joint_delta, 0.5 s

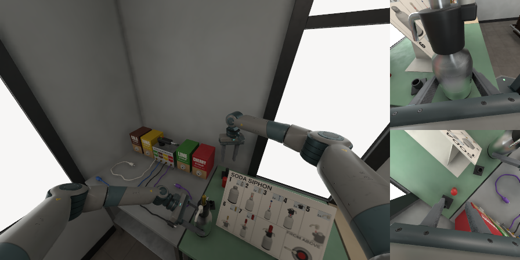R joints 88 31 -91 72 -91 88 -141, 733 -231 246, -1 0 -100, -3 100 0, 58. L joints 65 27 -107 87 -36 34 -98, 488 -64 58, -27 -83 -50, -95 31 0, 85. Torso joints 825. Base. Camera 149 -4 777, 87 -4 -49, -5 -100 0

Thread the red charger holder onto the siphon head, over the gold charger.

R396472472429441389329500 L501500499502499498500490 B500500500
